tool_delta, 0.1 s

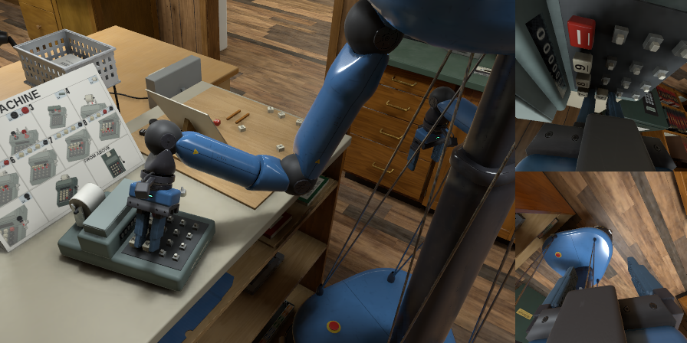R 552 866 1170, 0 100 0, 88 0 47, 94. L -213 717 662, -17 87 -47, 94 0 -33, 23. Base. Camera 1636, 2 62 79, 100 -3 0

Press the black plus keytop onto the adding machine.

R500500500 L500500500500500500510 B500500500
